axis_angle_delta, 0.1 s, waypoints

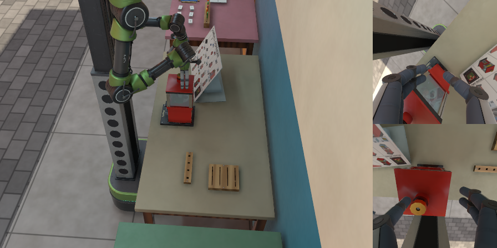R 268 -23 311, -2 0 -100, 16 -99 -1, 95, tips 0 -57 146, 12 56 147, -12 56 147. L 198 181 268, -29 -25 -92, 72 58 -39, 32, tips 0 25 145, 12 -24 146, -12 -24 147. Base. Camera 405 -1455 1538, -6 67 -74, 100 9 0

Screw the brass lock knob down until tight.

right position: -1.4 2.2 0.0; rotation: 0.03 0.00 1.00 12.3; gripper: 9.6; thumb: 0.0 -0.1 0.0; index: 0.0 -0.1 0.0; middle: 0.0 0.0 0.0
left position: -0.1 0.0 0.0; rotation: 0.01 -0.69 -0.72 0.8; gripper: 3.2; thumb: 0.0 0.0 0.0; index: 0.0 0.0 0.1; middle: 0.0 0.0 0.0
base: 0.0 -0.1 0.0
